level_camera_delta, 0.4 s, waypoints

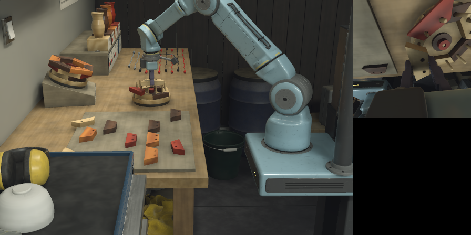R -99 496 1784, 1 100 1, -13 -1 99, 30. Camera 603, 0 34 94, 100 0 0

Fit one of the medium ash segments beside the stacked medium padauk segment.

R499511499500500500471
